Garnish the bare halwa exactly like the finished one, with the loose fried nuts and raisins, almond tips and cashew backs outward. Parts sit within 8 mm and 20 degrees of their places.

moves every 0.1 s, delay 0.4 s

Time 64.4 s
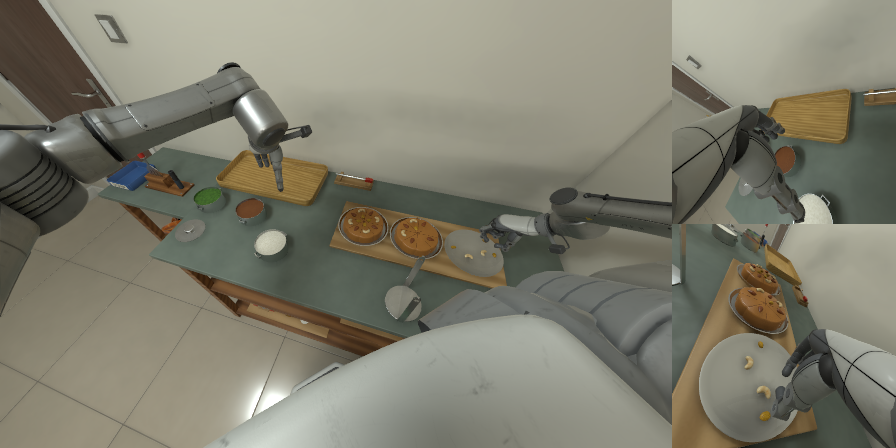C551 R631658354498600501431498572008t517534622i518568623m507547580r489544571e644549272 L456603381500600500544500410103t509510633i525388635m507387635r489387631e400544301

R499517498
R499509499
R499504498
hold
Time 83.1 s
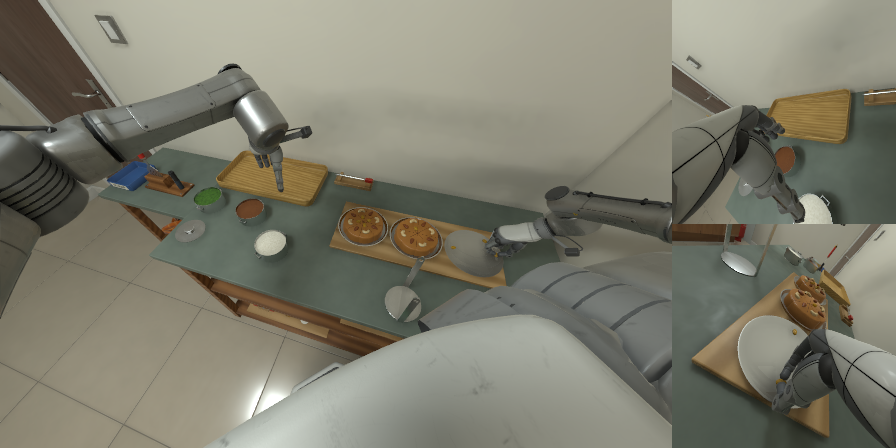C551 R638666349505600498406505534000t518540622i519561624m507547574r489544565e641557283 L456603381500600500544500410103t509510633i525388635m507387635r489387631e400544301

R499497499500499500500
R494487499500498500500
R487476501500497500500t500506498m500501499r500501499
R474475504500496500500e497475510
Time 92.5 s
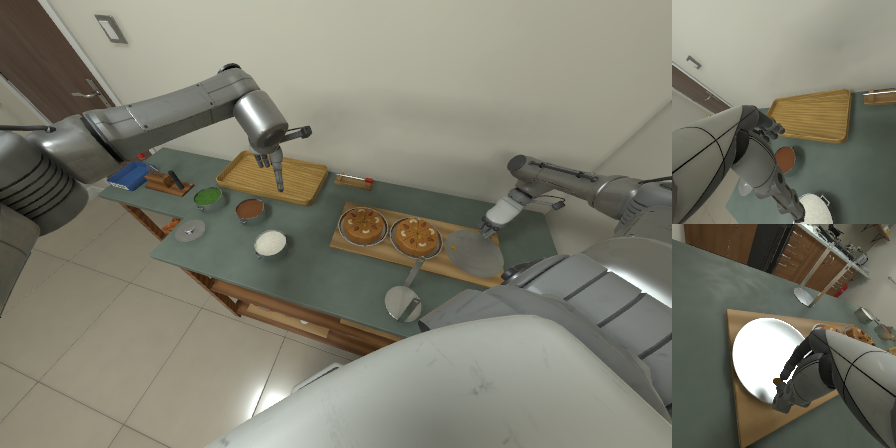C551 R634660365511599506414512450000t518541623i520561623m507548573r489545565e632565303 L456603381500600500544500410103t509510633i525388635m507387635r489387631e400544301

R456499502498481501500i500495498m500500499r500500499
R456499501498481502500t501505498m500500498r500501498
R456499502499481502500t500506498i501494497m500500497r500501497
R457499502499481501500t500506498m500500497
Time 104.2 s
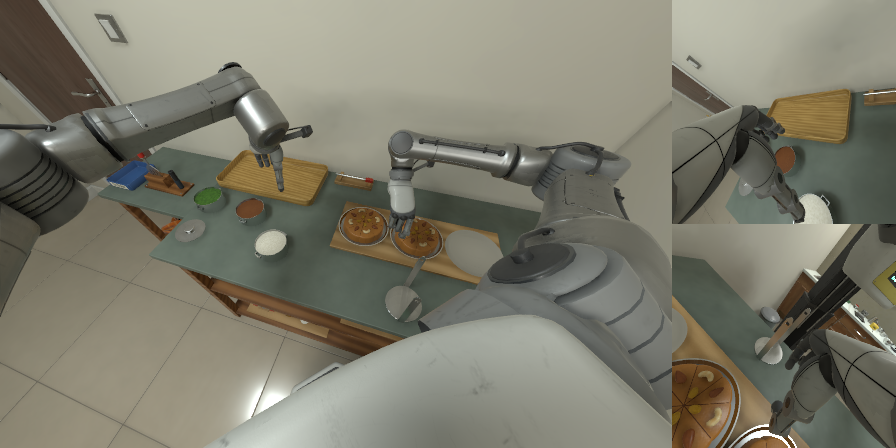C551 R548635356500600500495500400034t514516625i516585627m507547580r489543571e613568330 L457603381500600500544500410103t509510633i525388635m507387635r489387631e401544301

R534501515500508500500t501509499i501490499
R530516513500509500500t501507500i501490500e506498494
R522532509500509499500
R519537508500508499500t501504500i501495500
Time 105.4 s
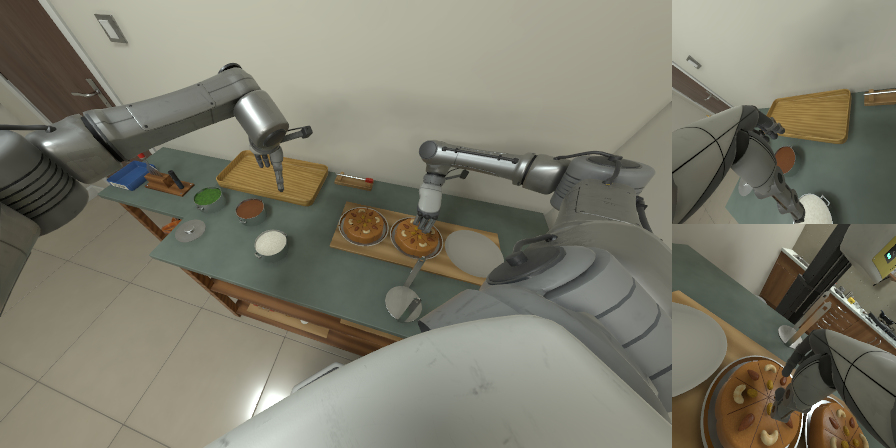C551 R578651369499600498465498406008t517532622i518567623m507547579r489543571e619568323 L457603381500600500544500410103t509510633i525388635m507387635r489387631e400544301

hold
R500500498
R503509498501497500500
R505519497501494500500
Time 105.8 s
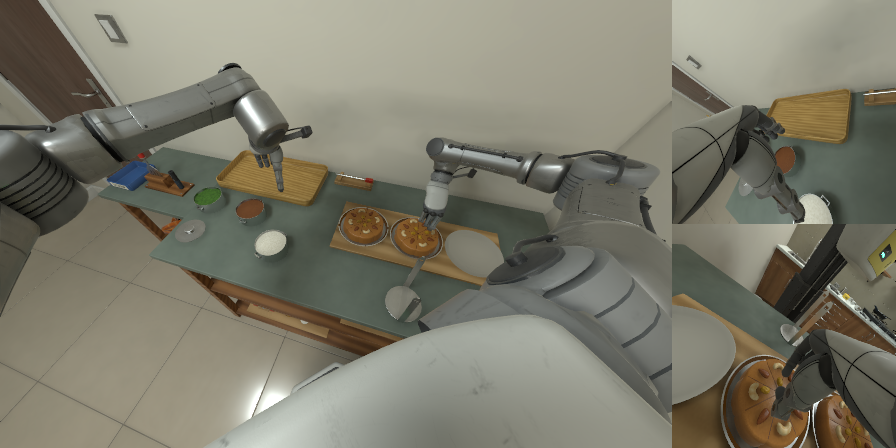C551 R580651370499600498462498407007t517534622i519568624m506547580r489543571e619568323 L457603381500600500544500410103t509510633i525388635m507387635r489387631e400544301

R504524497500493500500
R502523498500494499500
R500517498
R499510498
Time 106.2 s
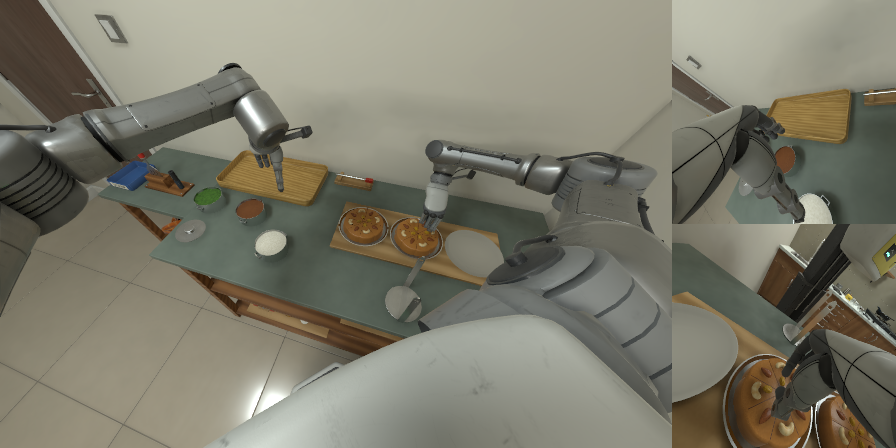C551 R582655370499600499466498406007t517534622i519568624m507547580r489543571e618571323 L457603381500600500544500410103t509510633i525388635m507387635r489387631e400544301

R500504498
hold
Rt501502500i500499500
Rt501505500i500495500
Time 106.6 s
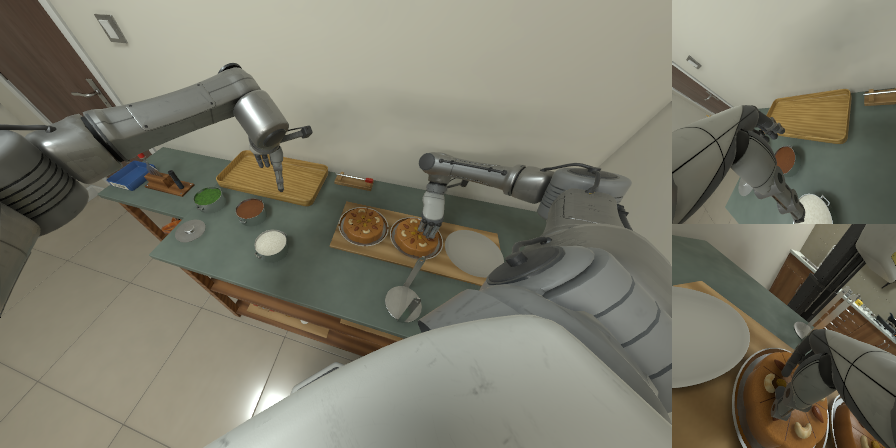C551 R582663370500600498471498404007t517534622i519568624m507547580r489543571e616576324 L457603381500600500544500410103t509510633i525388635m507387635r489387631e400544301

Rt501505500
Rt501505500
Rt501505500i501496500
Rt500501500i500499500
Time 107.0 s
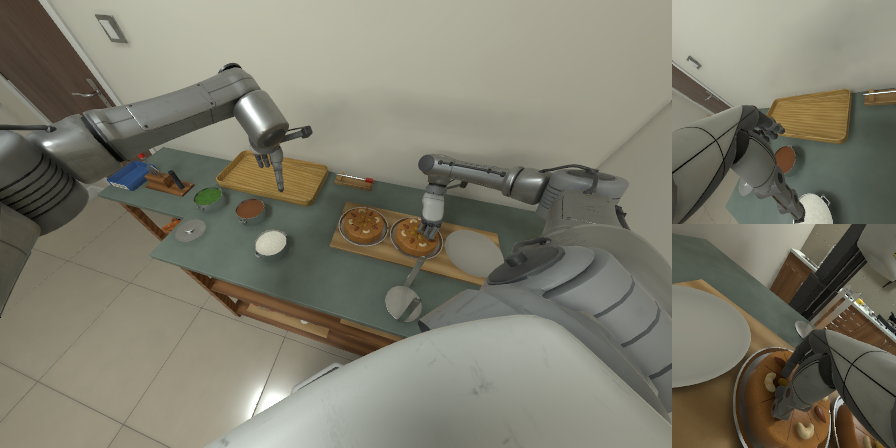C551 R582663370500600498471498404005t517536622i519566623m507547580r489543571e616576324 L457603381500600500544500410103t509510633i525388635m507387635r489387631e401544301

Rt500503498i500497498m500500498r500500498
Rt500504498i500496498m500500496r500500497
Rt501505498i501495498r500500497
R499496499t500505499m500500497r500500497
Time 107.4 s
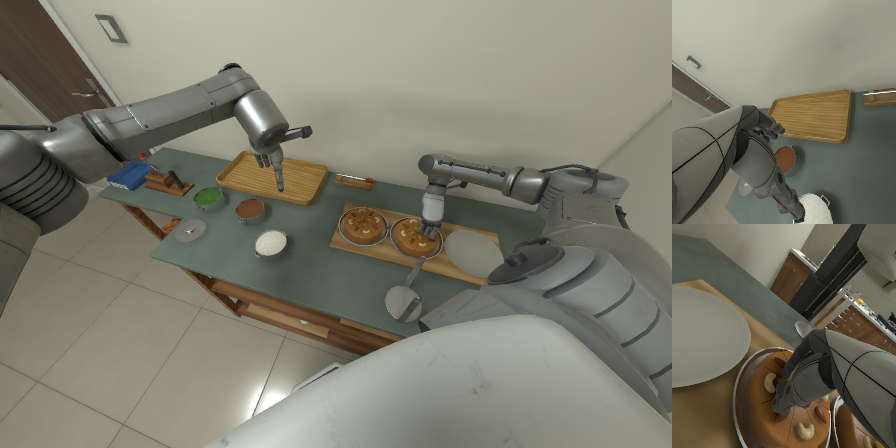C551 R582663370500600498471498404000t518540623i519563624m507547580r489543571e616576324 L457603381500600500544500410103t509510633i525388635m507387635r489387631e401544301

R499491498t500505499m500500497r500500497
R499484498t500504499m500500497r500500497
R500480498t500503499i500497499m500500497r500501497
R500484499i500499500
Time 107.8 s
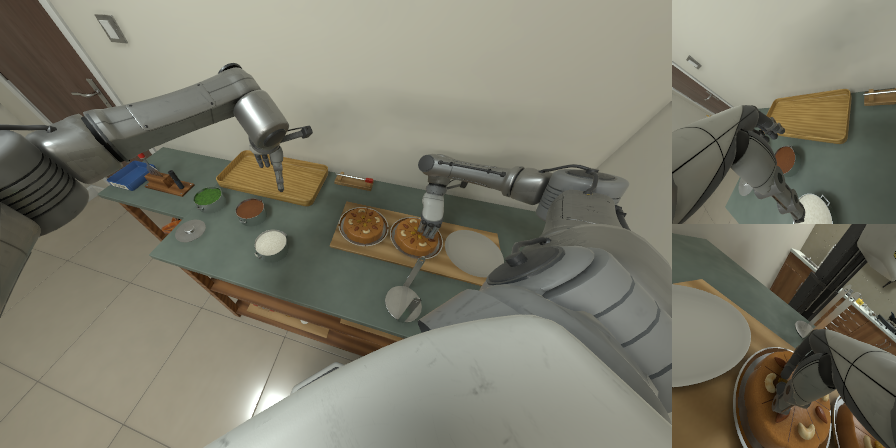C551 R582663370500600498471498404000t518540622i519562623m507547576r489543568e616576324 L457603381500600500544500410103t509510633i525388635m507387635r489387631e400544301

Ri500500501r500501499
Rt500499501i500502502m500500508r500499507
Rt500502501i500498501
Rt500503501i500497501
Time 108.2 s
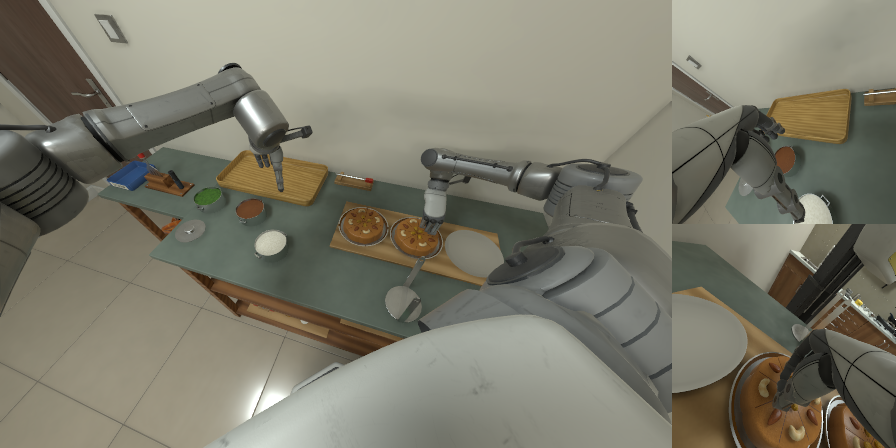C551 R582657370500600499471499404000t519543621i520559622m507547572r489544564e618572323 L457603381500600500544500410103t509510633i525388635m507387635r489387631e400544301

Ri500495500
Rt500502499i500497499
Rt501504498i501496498m500500497r500501498
Rr500500497
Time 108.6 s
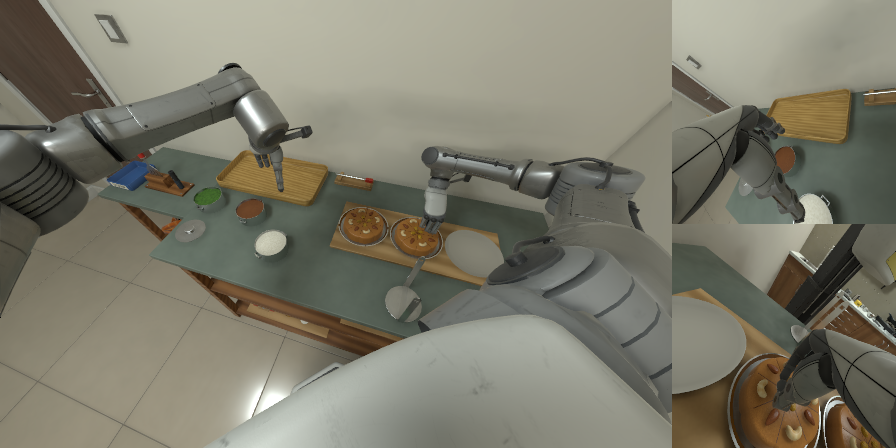C551 R582657370500600498471498404000t519544622i519559624m507547580r489543571e618572323 L457603381500600500544500410103t509510633i525388635m507387635r489387631e400544301

R500498499r500500497
R500493499t500501500i500499499r500500499
R499487499t499494500i499505499m500500501r500500502
R497485499t498490500i498510500m500500502r500500503
R495486499t498490500m500500502r500500503
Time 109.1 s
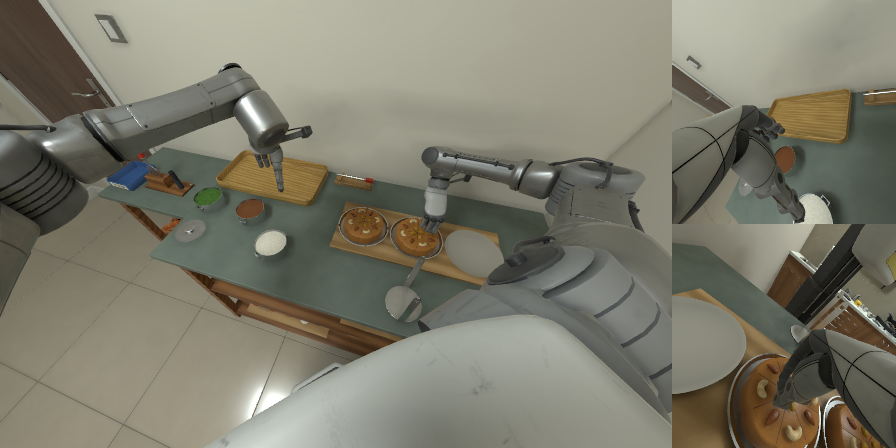C551 R582657370500600498471498404000t519545622i520557624m507547577r489543568e618572323 L457603381500600500544500410103t509510633i525388635m507387635r489387631e400544301

R495490500m500500502
hold
hold
hold
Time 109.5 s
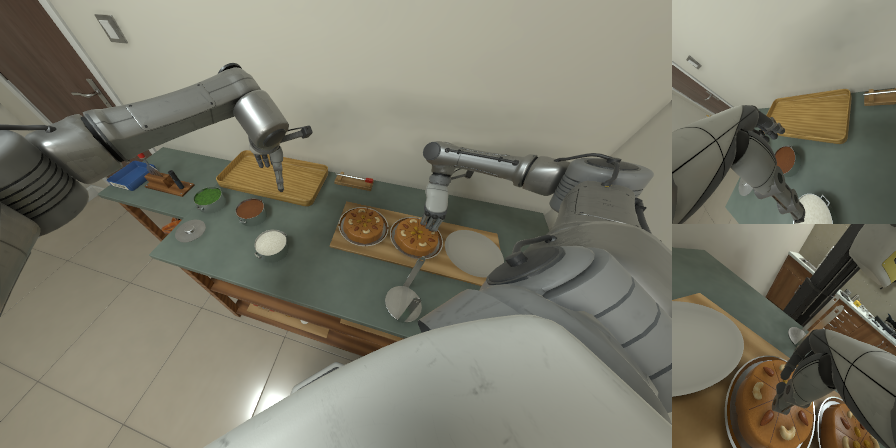C551 R581652370500600499471499404004t517536622i518566624m507547579r489543571e618569324 L457603381500600500544500410103t509510633i525388635m507387635r489387631e400544301

R494499498
R489499499500500501500e494502506
R486499499
R487499499
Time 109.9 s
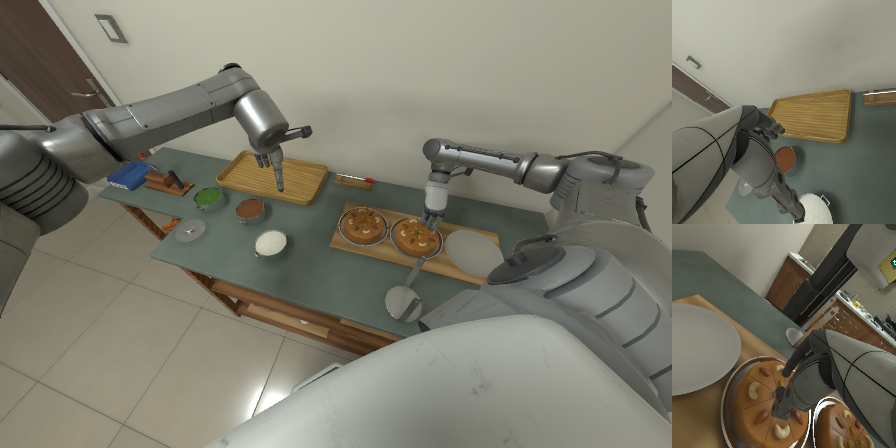C551 R581651370500600498471498404007t517534622i518567624m507547580r489544571e618569324 L457603381500600500544500410103t509510633i525388635m507387635r489387631e400544301

R491498499
hold
hold
hold
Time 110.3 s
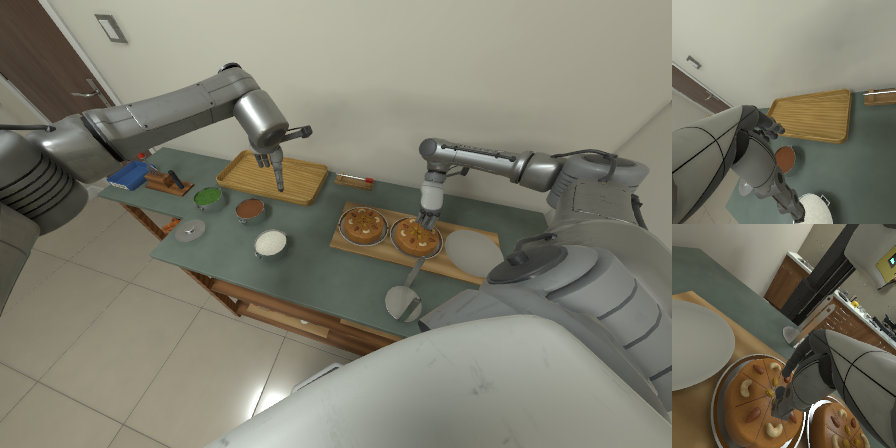C551 R576651370499600498471498404007t517534622i518567624m507547580r489544571e617569325 L457603381500600500544500410103t509510633i525388635m507387635r489387631e401544301

R489498503500512500500t500501500i500499500
R478497507501524499500
R473497508501530499500
R474497507501531500500t500501500
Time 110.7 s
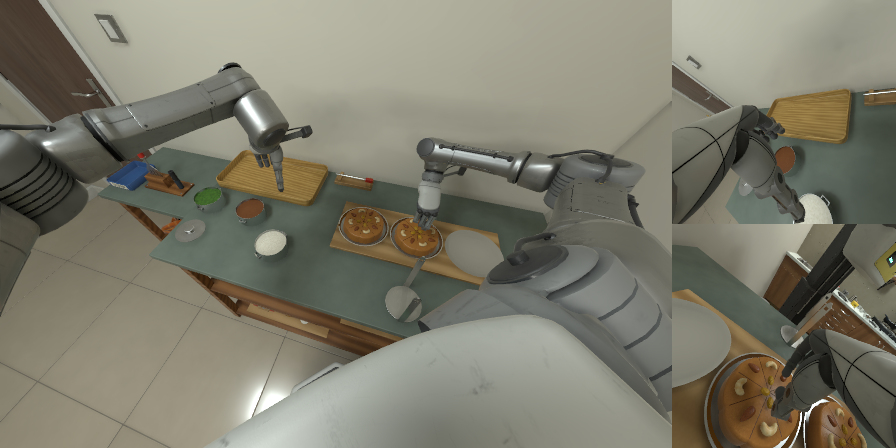C551 R575650370499600498471498404007t517534622i518567624m507547580r489544571e617570326 L457603381500600500544500410103t509510633i525388635m507387635r489387631e400544301

R475496507501531501500
R477496507501531500500
R478496507501530500500
R479497506501530500500
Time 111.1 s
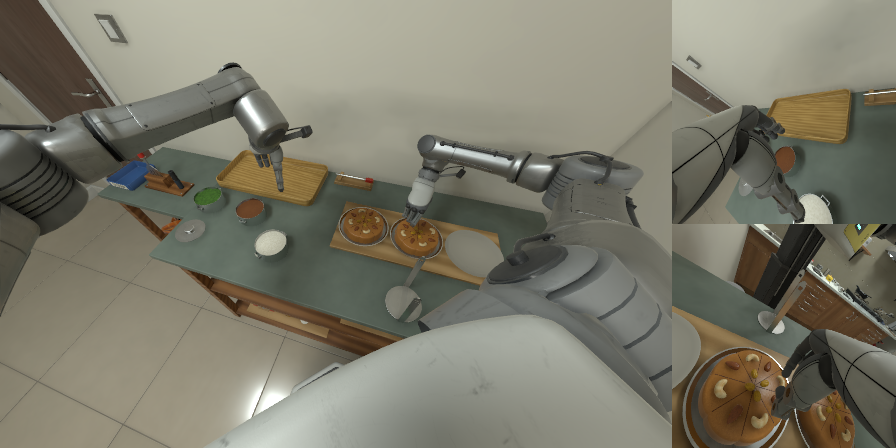C551 R566650374500600499438499422006t517535622i518567624m507547580r489544571e617570325 L457603381500600500544500410103t509510633i525388635m507387635r489387631e401544301

R480497506501531501500e507494494
R482497505501531501500
R485497504501530500500
R488498503501530500500
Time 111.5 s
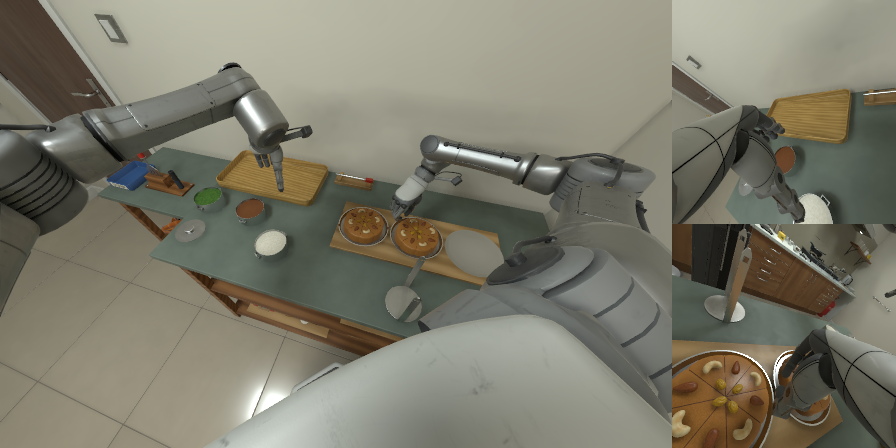C551 R557649378501600500413500450005t517535622i518567624m507547580r489544571e619570323 L457603381500600500544500410103t509510633i525388635m507387635r489387631e400544301

R490498503501531500500
R492498501501531500500
R495498500501531500500
R497498499501530500500
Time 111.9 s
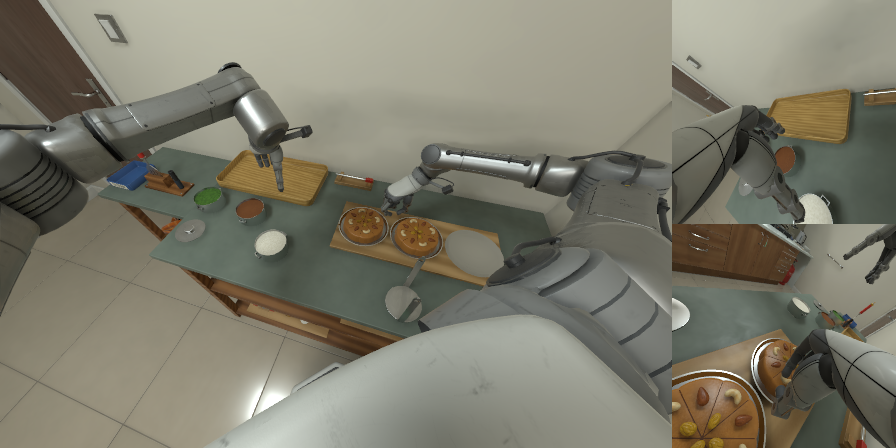C551 R550648381501600500400501497005t517535622i518567624m507547580r489544571e623565319 L457603381500600500544500410103t509510633i525388635m507387635r489387631e400544301

R500498498501530500500
R505499496501530500500
R513500494501530500500
R519501492500531500500e512528471
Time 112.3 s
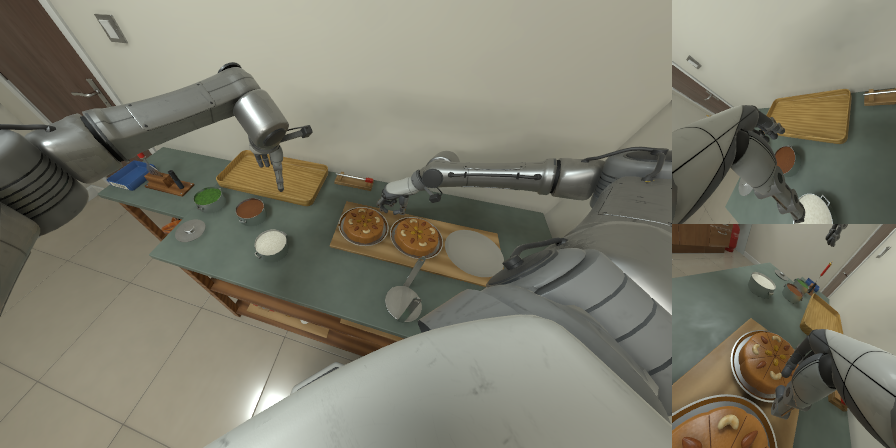C551 R548648382502600499408502540005t517535622i518567624m507547580r489544571e626561316 L457603381500600500544500410103t509510633i525388635m507387635r489387631e401544301

R526502489500531500500
R532502487500531499500
R536502486500530499500
R540503485500530499500
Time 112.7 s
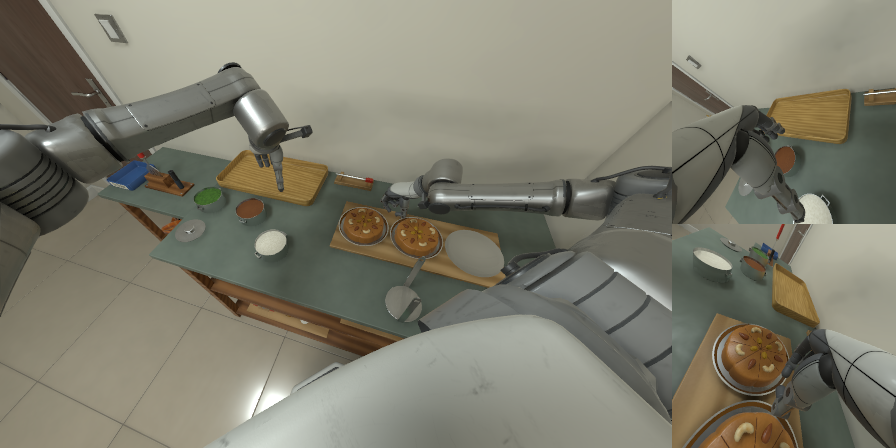C551 R553648380501600498434503575005t517535622i518567624m507547580r489544571e631568306 L457603381500600500544500410103t509510633i525388635m507387635r489387631e401544301

R544504484500531499500
R543503484500529499500
R528501488500519499500
R511500494
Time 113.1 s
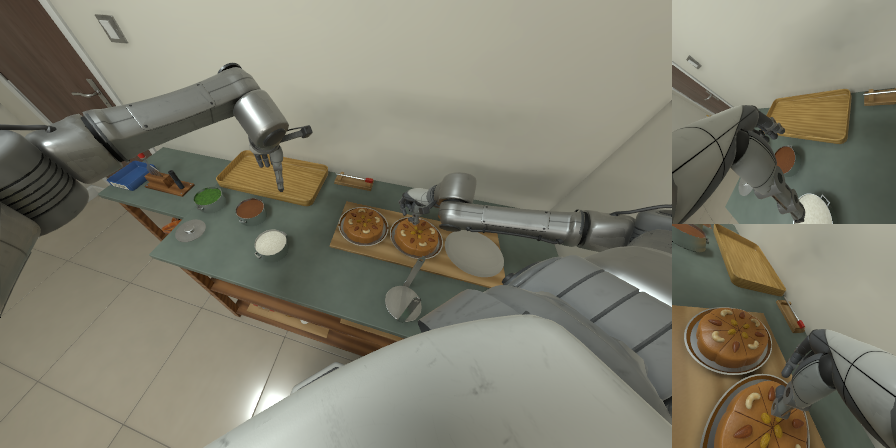C551 R567649375500600497471503596005t517535622i518567624m507547580r489544571e636575292 L457603381500600500544500410103t509510633i525388635m507387635r489387631e400544301

hold
hold
R497506499500499499500
R496512498
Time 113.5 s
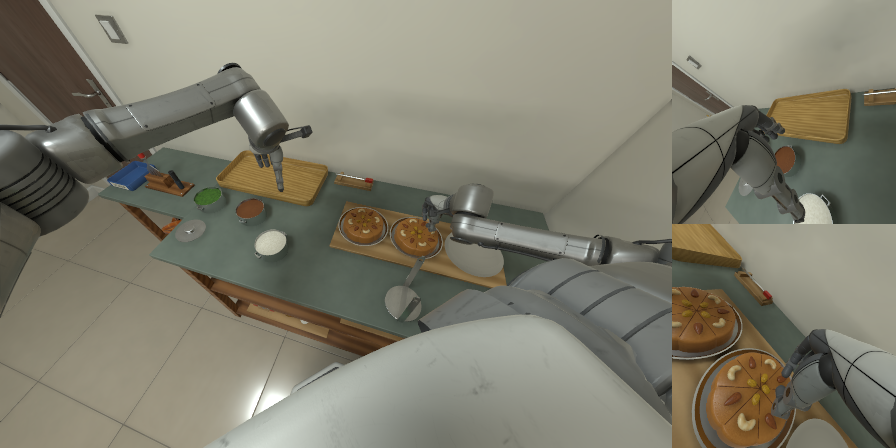C551 R578650371499600497499503600005t517535622i518567624m507547580r489544571e637579282 L457603381500600500544500410103t509510633i525388635m507387635r489387631e400544302

R496516498499498500500
R497516499499498500500
R498516499499498500500
R499515499
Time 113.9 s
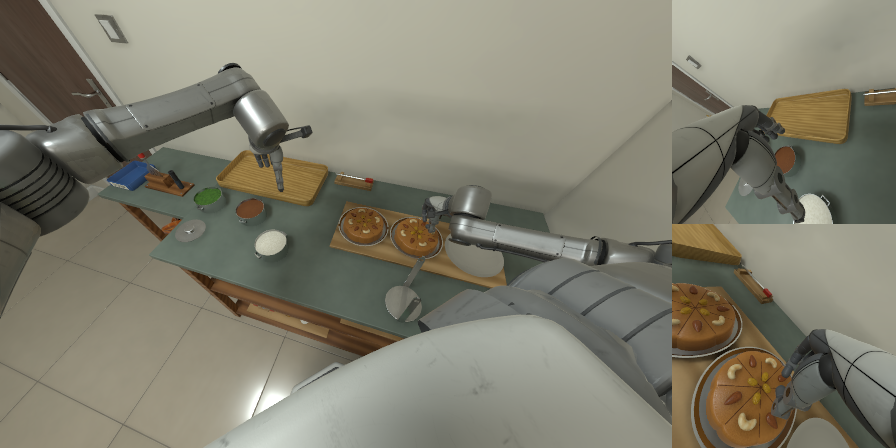C551 R578653371500600496498504600005t517535622i518567624m507547580r489544571e637580282 L457603381500600500544500410103t509510633i525388635m507387635r489387631e401544301

R500512499
R500508498
R500503498
hold
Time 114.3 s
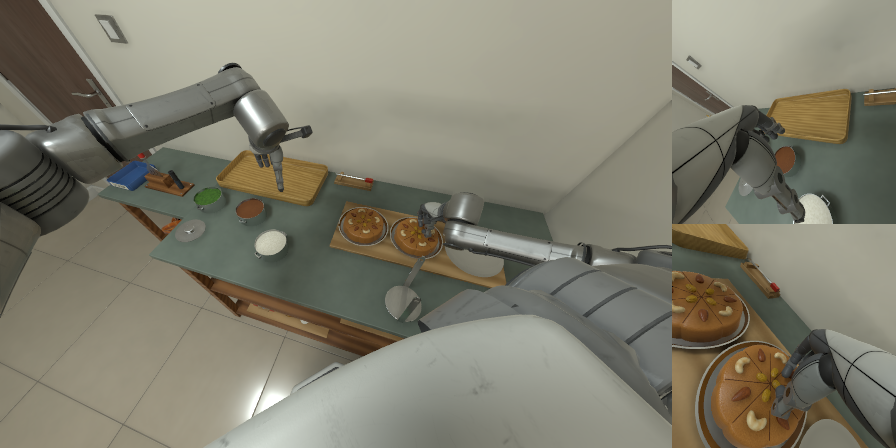C551 R577661371500600494495506600005t517535622i518567624m507547580r489544571e635586283 L457603381500600500544500410103t509510633i525388635m507387635r489387631e401544301

Rt500502500i500498500
Rt500502499i500498499
Rt501505498i501495498m500500498r500500498
Rt501506498i501494498m500500496r500500497
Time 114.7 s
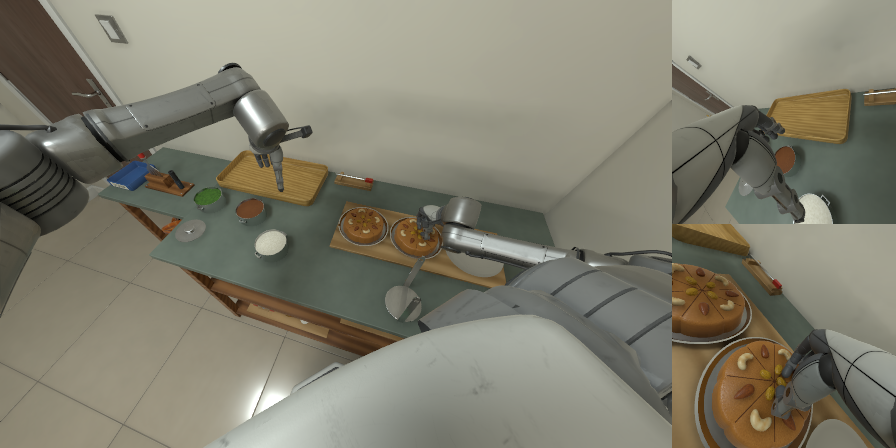C551 R577663371500600495495505600005t517535622i518566624m507547580r489544571e634588282 L457603381500600500544500410103t509510633i525388635m507387635r489387631e400544301

Rt500505499r500500497
Rt500504499m500500497r500500497
Rt500504499m500500497r500500497
Rt500504499m500500497r500500497
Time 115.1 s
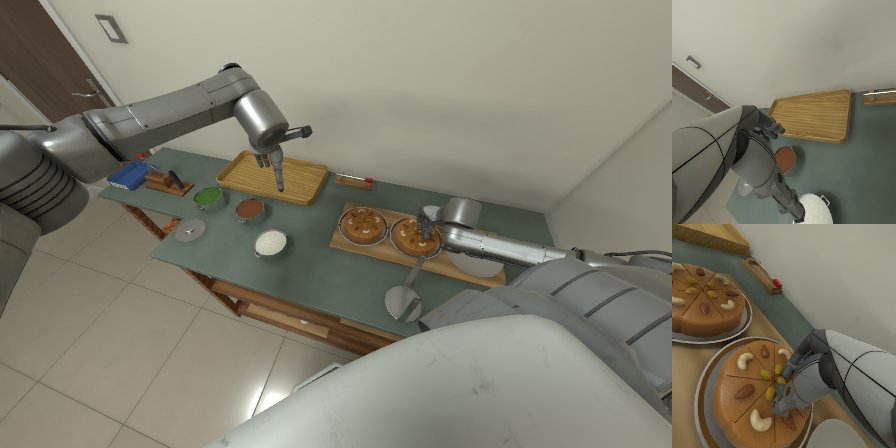C551 R577663371500600495495505600000t518539621i519563622m507547578r489544570e634588282 L457603381500600500544500410103t509510633i525388635m507387635r489387631e400544301

Rt500504499i501496499m500500497r500500497
Rt500504499m500500497r500501497
Rt500504499m500500497r500501497
R500500499500499500500t500503499i500497499m500500497
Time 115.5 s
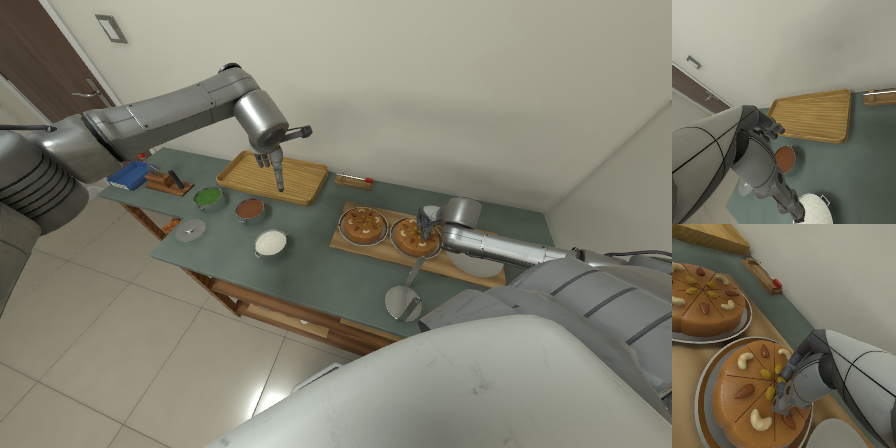C551 R577663371500600495495505600000t518540621i519562623m507547574r489544566e634588282 L457603381500600500544500410103t509510633i525388635m507387635r489387631e400544301

R501499499500497499500i500498499m500501498r500501499
R503497498499494499500t500502500m500501500
R504497498498492500500m500500502r500500501
R505498499498491500500i500499500r500500502
